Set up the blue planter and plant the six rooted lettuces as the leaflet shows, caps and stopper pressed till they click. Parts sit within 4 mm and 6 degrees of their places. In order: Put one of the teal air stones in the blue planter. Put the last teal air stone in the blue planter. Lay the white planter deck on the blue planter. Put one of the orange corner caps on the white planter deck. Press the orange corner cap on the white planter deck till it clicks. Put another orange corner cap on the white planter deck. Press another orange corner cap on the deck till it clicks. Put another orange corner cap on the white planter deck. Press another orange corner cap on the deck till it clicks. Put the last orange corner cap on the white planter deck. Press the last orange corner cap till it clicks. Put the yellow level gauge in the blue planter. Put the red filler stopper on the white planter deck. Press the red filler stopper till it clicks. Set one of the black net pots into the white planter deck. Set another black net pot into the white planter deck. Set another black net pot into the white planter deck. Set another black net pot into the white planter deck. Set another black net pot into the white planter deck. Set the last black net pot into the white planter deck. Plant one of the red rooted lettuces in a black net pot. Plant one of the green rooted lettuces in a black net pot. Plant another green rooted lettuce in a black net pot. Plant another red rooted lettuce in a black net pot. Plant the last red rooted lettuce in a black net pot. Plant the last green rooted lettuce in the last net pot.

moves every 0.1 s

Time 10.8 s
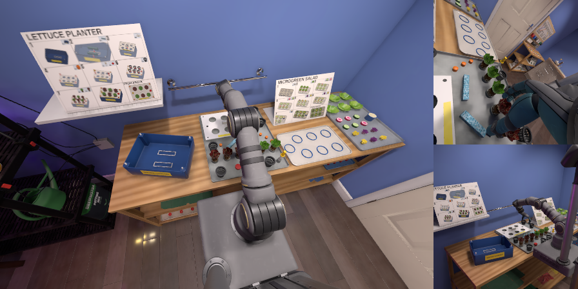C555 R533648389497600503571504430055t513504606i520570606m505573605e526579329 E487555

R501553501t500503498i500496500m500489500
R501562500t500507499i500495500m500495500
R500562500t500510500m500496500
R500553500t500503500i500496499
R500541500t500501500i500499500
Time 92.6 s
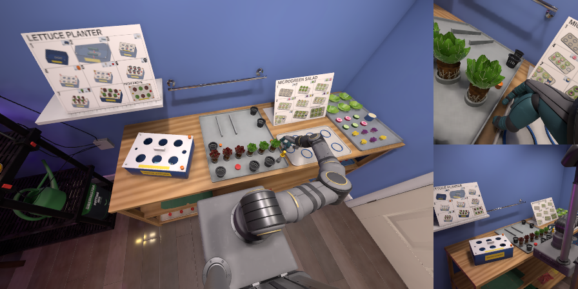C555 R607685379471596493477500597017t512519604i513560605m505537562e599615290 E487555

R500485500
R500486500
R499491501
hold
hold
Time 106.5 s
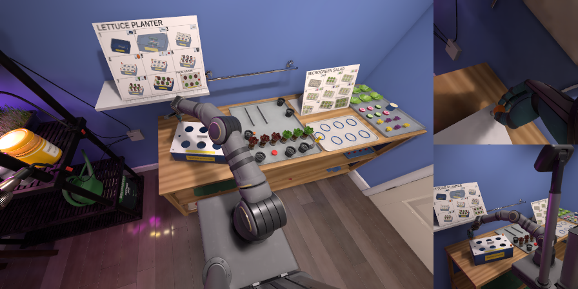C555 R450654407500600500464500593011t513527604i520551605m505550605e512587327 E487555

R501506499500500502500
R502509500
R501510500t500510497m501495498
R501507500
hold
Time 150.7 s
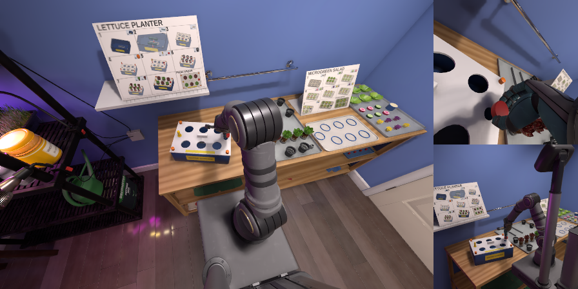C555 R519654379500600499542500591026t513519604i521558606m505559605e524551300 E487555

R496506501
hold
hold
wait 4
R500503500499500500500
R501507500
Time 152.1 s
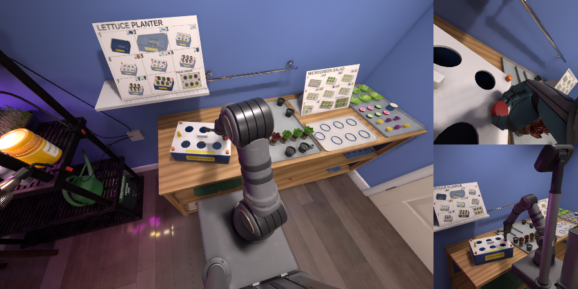C555 R519659379499600499541502591026t513519605i521558606m505558605e522553304 E487555

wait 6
R501501501i498493498m500494499
hold
hold
hold
Rt501507499i500496499m500497499
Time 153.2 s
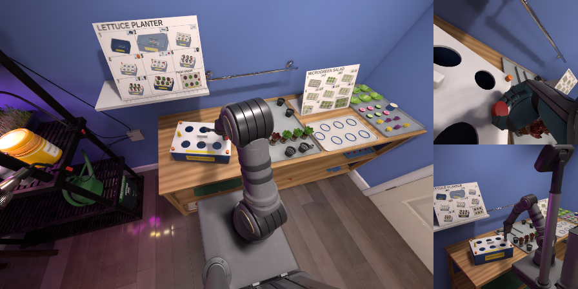C555 R519659379499600499541502591026t513519605i519558605m505558605e522553304 E487555

Rt500501500i501500500m500500499
Rt500499500i500501500m500501500
Rt500499500i500502500m500502500
Rt500498500i499502500m500503500
Rt500498500i500503500m500503500
Rt500496500i500505500m500505500
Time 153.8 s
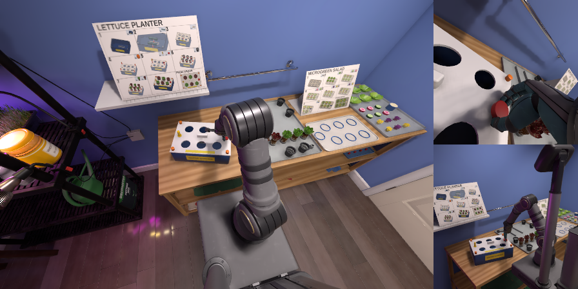C555 R519660379499600499541502591033t513515605i520561605m505562605e522553304 E487555

Rt500497500m500503500
Rt500499500m500502500
hold
R500496500
R500489499501500499500
R500487498t500507500i500494500m500494500
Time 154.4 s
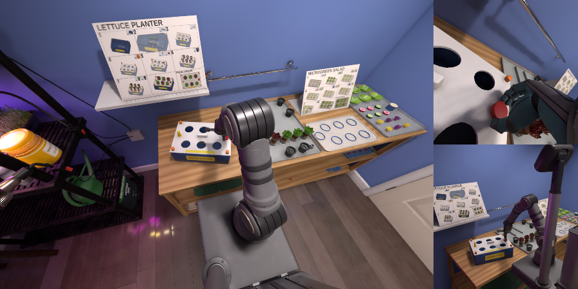C555 R519658379499600499541501591038t513514605i520565605m506564605e522553303 E487555

R500491498501500499500t500513500i500489500m500489500
Ri500488500m500488500
Rt500507498i500497499m500497499
Rt500501500i500498500m500499500
Rt500502499i500498499m500498499
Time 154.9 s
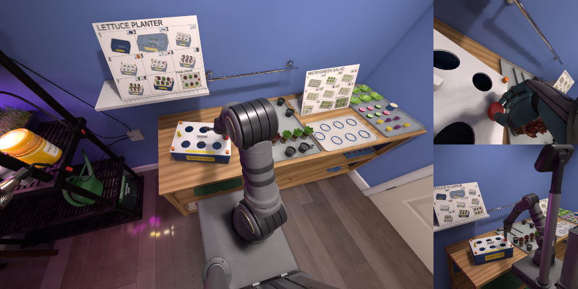C555 R519656378500600500541500591017t513526604i520555605m506555605e523552301 E487555

Rt501511497i499493498m500493498
Rt500501500i500497500m500497500
Rt500506499i500498500m500498500
Rt499495502i501502502m500502502
R500502501t500502500i500499500m500498500
R500507501t499496501i500501500m500501500
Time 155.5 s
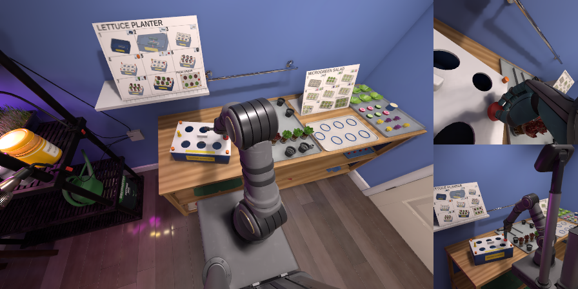C555 R519656378500600500541500591009t513530604i520551605m506551605e523552301 E487555

R500511500m500501500
R500514499e497505508
R501516500t500496501
R501516500i500501501
Ri500503501
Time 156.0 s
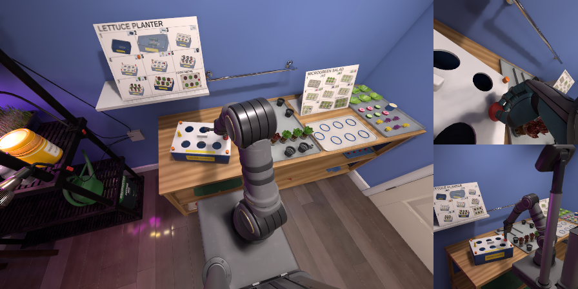C555 R518657379499600501541499591008t513530603i520550604m505551604e523552304 E487555

Rt500501500i500501500m500499500
Rt501506498i500498499m500497499
Rt501509497i499497499m500496498
R504506502498501499500
R510490505498504499500m500498500
R522484512499508499500t501502500i500500501m500502501
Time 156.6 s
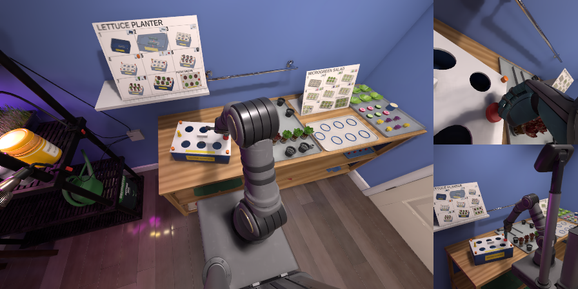C555 R521655379500600500544500590000t514537601i519548603m506547603e524552302 E487555

R535488518500513500500t499484505i501515504m500515504
R545502524500517500500t499466505i501528503m500525504
R550511527500520500500t499463502i500526501m500528502
R551513527500520499500i500520498m500520499
R551513527500520499500m500513498
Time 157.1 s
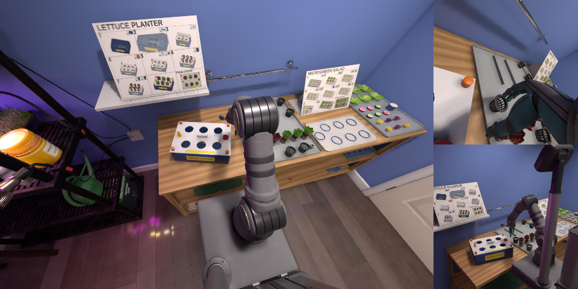C555 R541657390500600499567501574065t512500605i520578606m506577606e528556310 E487555

R548516526500518499500
R543524523501517500500i500502500
R533529517501513500500
R520531510
R508524505501503500500
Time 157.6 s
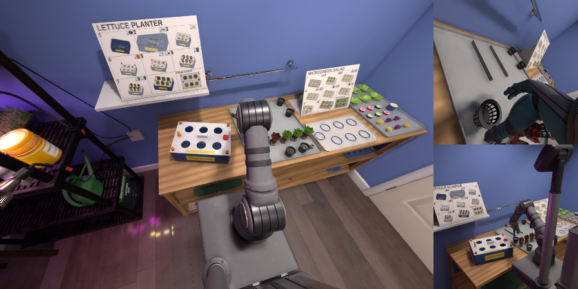C555 R557669399500600499581501558072t512497604i520582605m506582605e531569323 E487555

R502513501
hold
hold
hold
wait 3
R500504501
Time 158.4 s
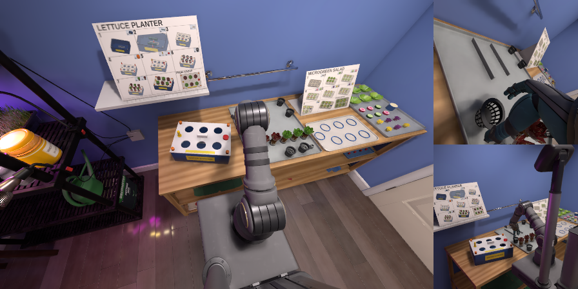C555 R557671399500600500582500558072t512497604i520582605m506582605e530571324 E487555

R499509501500499500500t500503500i500497500m500497500
R499513501t500504501i500498500m500498500
R500514500t500509501i500497500m500496500
R501510500t500502500i500499500m500499500
Rt500499499
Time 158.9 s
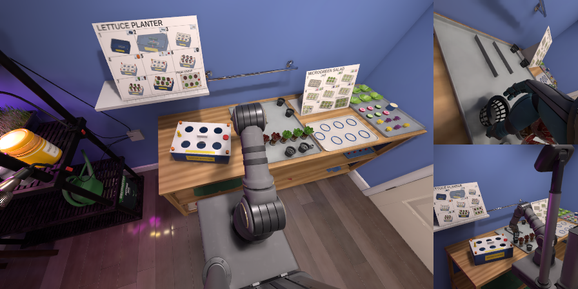C555 R557676399500600500581500558063t513503605i520579605m506579605e529574326 E487555

hold
Rt500501500i500498500m500497500
Rt500506500i500495500m500495500
Rm500495500
Rt500505500i500495500m500495500
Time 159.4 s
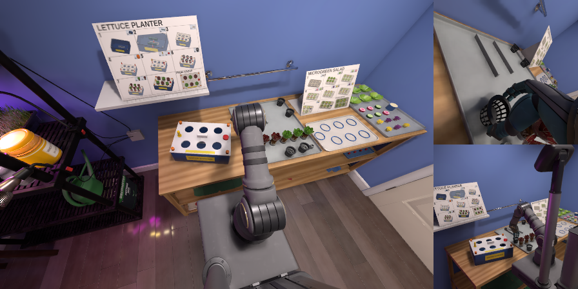C555 R557676399500600500581500558057t513505604i520575605m506575605e529574326 E487555

Rt500504500i500495500m500495500
Ri500499500m500499500
Rt500508500i500498500m500498500
Rt501512499i500497500m500496499
Ri500496500
Rt501511499i500493500m500493499
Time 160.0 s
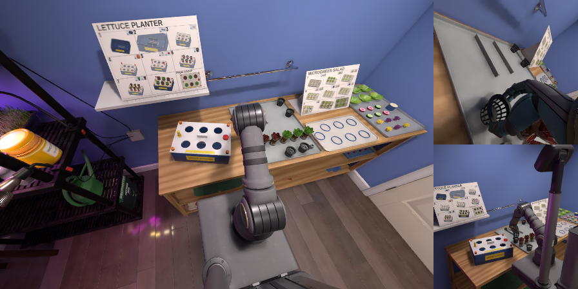C555 R557676399500600500581500558052t513509604i520573605m506573605e529574326 E487555

hold
Ri499493500
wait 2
R500484500t500509500i499495500m500495500
R498468500
R495451500500499500500e511471480
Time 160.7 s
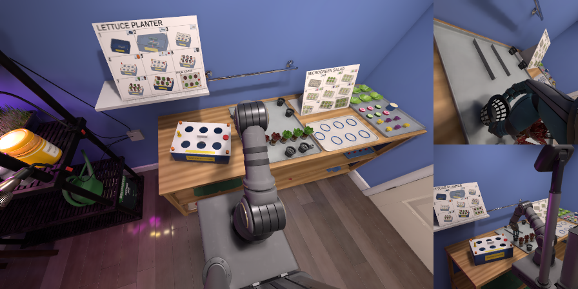C555 R556669399500600500581500558051t513508604i520572605m506572605e530571324 E487555

R489445500500497500500i500495500
R480442500500493500500t500511499
R470447499499490500500t500512499i500494500m500494499
R459456499499486500500
R450466499499483500500
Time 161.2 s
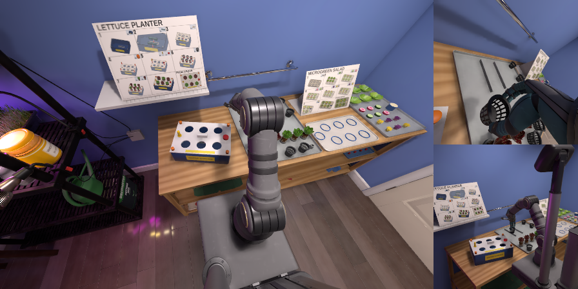C555 R544645399500600500572500570051t512508604i520572605m506572605e532558313 E487555

R443478498500481500500
R439487498500480500500
R438496498500479501500t501510499m500495499
R438501499500479501500
R438504499500479501500
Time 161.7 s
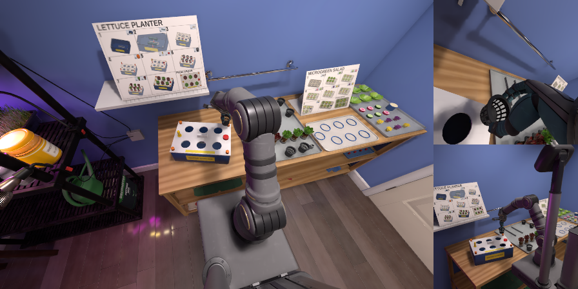C555 R515641398500600500545500589051t513508604i520572606m506572605e527555308 E487555

R437504498500479500500
R437504498500479500500t501510500i499496500m500496500
R437504498500479500500t501509500
R438505498500479501500e491510510
R438505498500479501500t501510499m500495499
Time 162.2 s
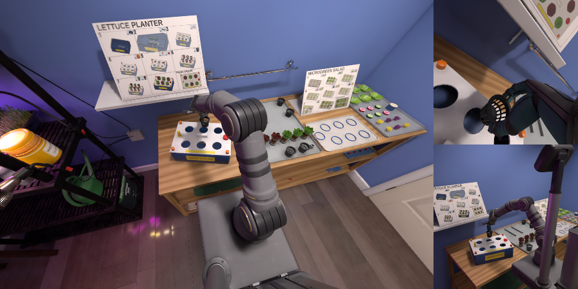C555 R486643397500600500513500599052t513508605i520572606m506572605e521558311 E487555

R439505498500479501500t500512499i499495500
R440505498500480501500
R455511499500484501500
R472517499500490501500
R488515500
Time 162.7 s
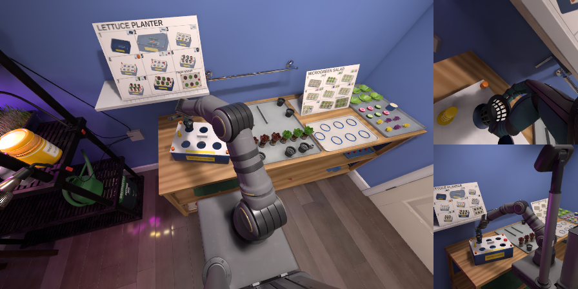C555 R465648396500600500488500599051t513508604i519572606m505572605e516566316 E487555

hold
hold
hold
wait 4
R501504499501500501500
R502509498
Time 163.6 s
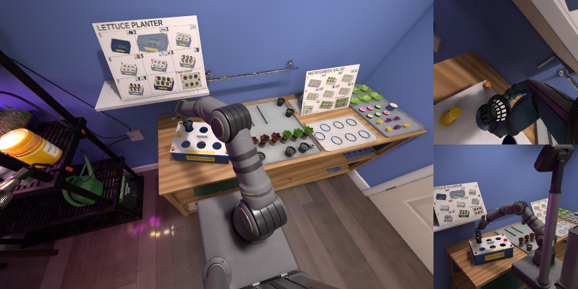C555 R464650396499600500488500599051t513508604i519572606m505572605e515567316 E487555

R502516499501500501500
R501521500
R501522500
R500519500t500508500i500496500m500496500
R501512500t500503500i500499500m500499500
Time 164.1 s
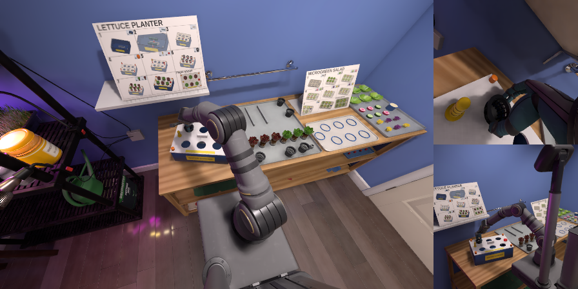C555 R464658396498600501488499599051t513508604i519572606m505572605e512570317 E487555

Rt500499500i500501500m500501500
R501501500t500499500i500502500m500501500
Rt500498500i500502500m500502500
Rt500498500i500502500m500502500
Rt500494500i500505500m500505500
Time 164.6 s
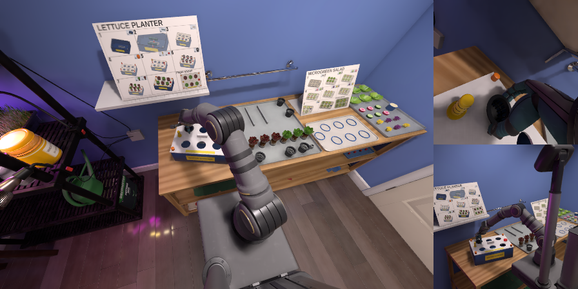C555 R464660396498600501488499599057t512505604i520575606m505574605e511570318 E487555

Ri500504500
Rt500496500i500502500m500503500
hold
hold
hold
R503485499
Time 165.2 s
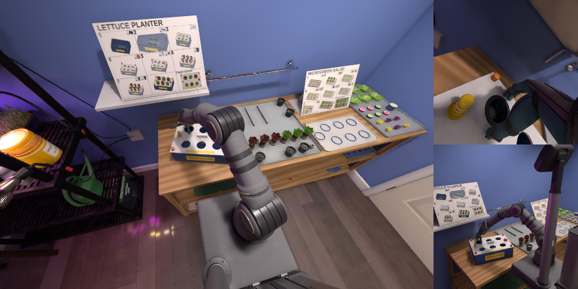C555 R464660396498600501488499599065t512500605i520578606m506578605e511570318 E487555

R508472497500502500500t500497500i500503500m500503500
R525469492500508500500i500504500
R541478486500514500500
R553490481500519500500
R558497479500520500500e512477478
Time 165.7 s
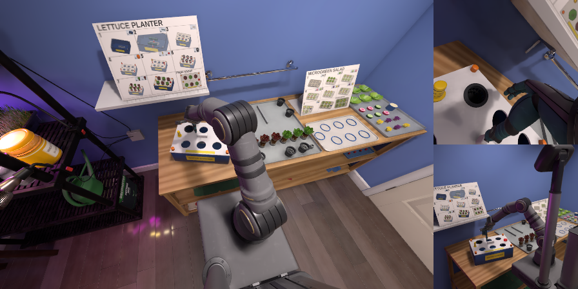C555 R479650390498600502505498600072t512497604i520582606m506581605e516560310 E487555

R560502479499521499500
R560503479499521499500
R560504479499521499500
R560503478499521500500
R560503479499521500500
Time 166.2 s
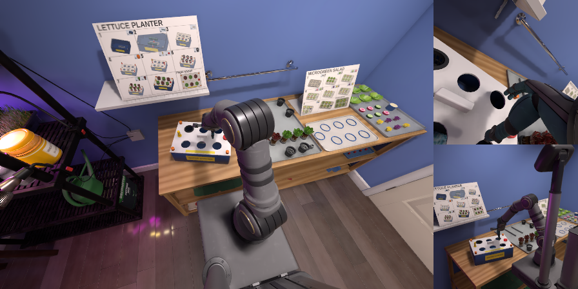C555 R507651380499600502538499593072t512497604i520582606m506581605e521552302 E487555

R559503479499521499500
R559503479499521499500
R559503479499521499500
R559503479500521500500
R559503479500520500500
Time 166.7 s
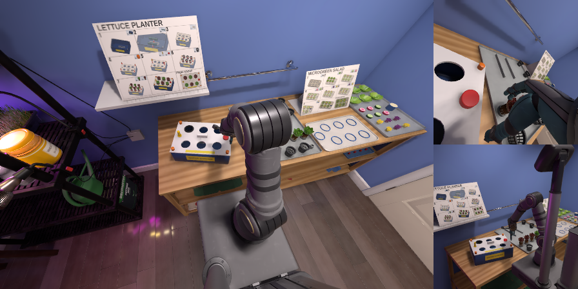C555 R534653371499600502566499575072t512497604i520582606m506581605e526548297 E487555

R559503479499520499500
R559504479499521499500
R558506480499521499500
R556510480500520500500
R549523482499517500500
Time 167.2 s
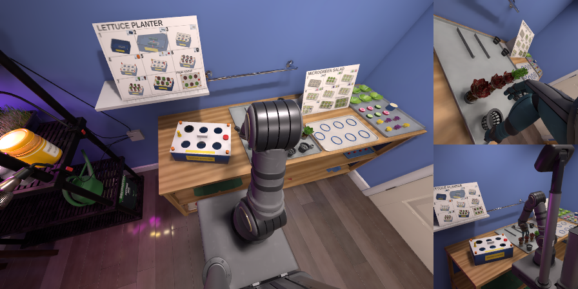C555 R560656361500600501586500550072t512497604i520582606m506581605e531548296 E487555

R539536486499513500500
R524540492499508499500
R512535497500504499500
R503521499e492514518
hold
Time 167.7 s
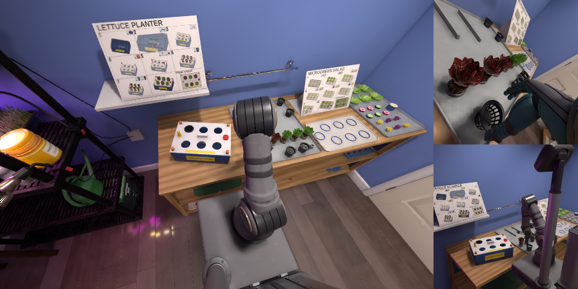C555 R569671358500600500591500541072t512497604i520582606m506581605e527556310 E487555

hold
hold
R500500501
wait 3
R500504499500500501500
R499508498500501501500t500502500i500498500m500498500
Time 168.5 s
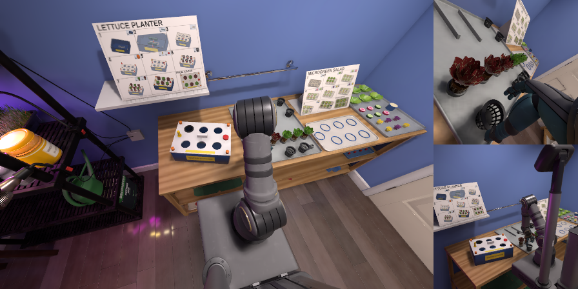C555 R569672358500600500591500541072t512497604i520582606m506581605e527556310 E487555

R499513498t500503500i500499500
R499514500t501507501i500497500m500496500
R500510500t500501500i500501500m500499500
Ri500499500
R500501500
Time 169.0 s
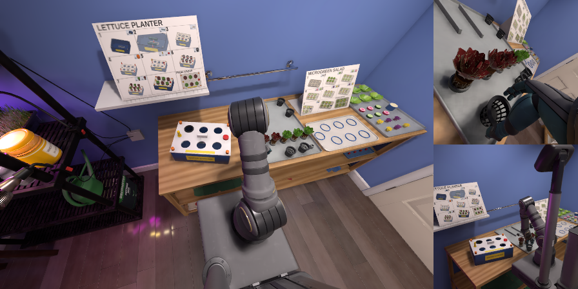C555 R568676357500600500591500540066t513501605i520580606m506579605e525560314 E487555

Rt500501500m500497500
Rt500504500i500494500m500495500
Ri500491500m500495500
Rt500504500i500497500m500495500
Rt500504500i500497500m500496500
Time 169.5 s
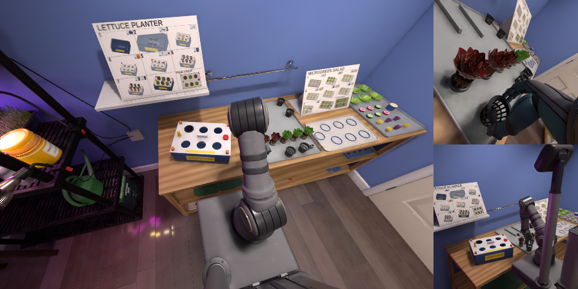C555 R568676357500600500591500541056t513504605i520573606m505573605e524560314 E487555

Rt500504500i500497500
Rt500501500i500501500m500499500
Rt500504500i500499500m500497500
Rt500509500i500498500m500495499
Rt500511500i500496500
Rt500511500i500495500m500493499
hold
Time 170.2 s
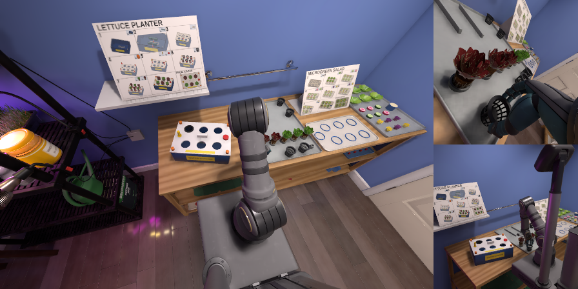C555 R568676357500600500591500541052t513507605i520572606m505572605e524560314 E487555

hold
R500483501m500493499
R498466501500499500500
R493450503500497500500
R486445505500495500500
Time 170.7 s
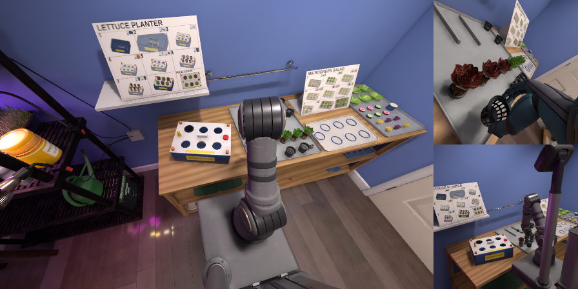C555 R567663358500600501590500543051t513507605i520571606m505571605e529553305 E487555

R474445509499492500500
R464452513499488500500t501511499
R453463517499484500500
R446474520500482500500
R441485520500480500500
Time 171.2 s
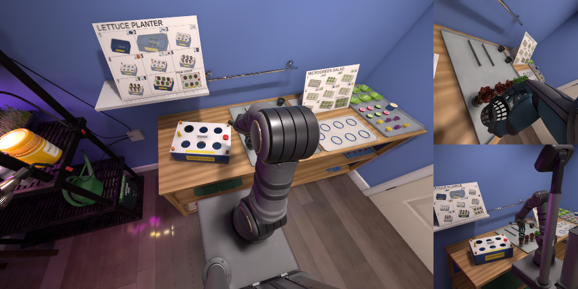C555 R547645365500600500579500562051t513507605i520571606m505571605e533545289 E487555

R439492520500480500500
R438495518500479501500
R437496516500479501500
R436496512500479501500
R436496509500479500500
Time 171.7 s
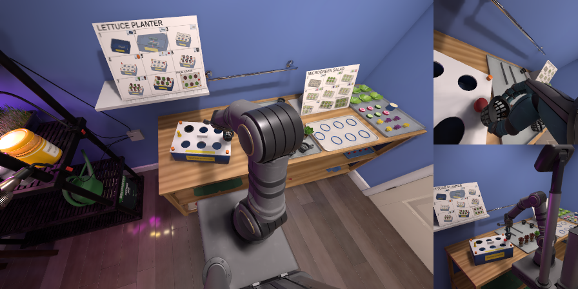C555 R518642372500600500554500584051t513507605i520571606m505571605e528546291 E487555

R436496505500479500500
R436496502500479501500
R436496498500479501500
R436496496500479501500
R436496494500479501500
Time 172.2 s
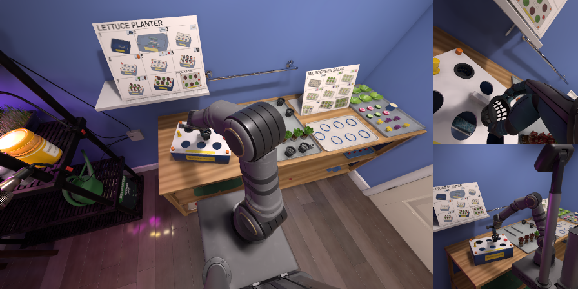C555 R488640372500600500523500597051t513507605i520571606m505571605e522548293 E487555

R436497493500479501500
R439502492500480500500
R444510492500482500500
R460520495500487501500
R478526498500493501500t499510499
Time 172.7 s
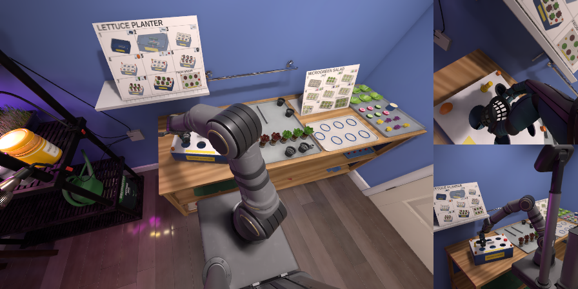C555 R463645368500600500496500600051t513507605i520571606m505571605e514552297 E487555

R493520499500497501500
R499510500
hold
hold
Rt500509500
Rt500508500
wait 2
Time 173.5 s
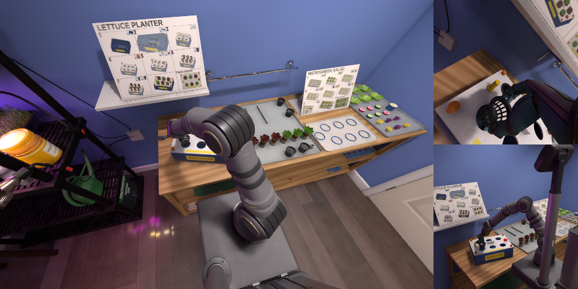C555 R462649368500600500494500600051t512507605i520570606m505571605e511554299 E487555

R500503500501500498500t501510499
R499508501502500497500t501511499
R499516500
R500522500t500510500
R502523500t500508500m500495500
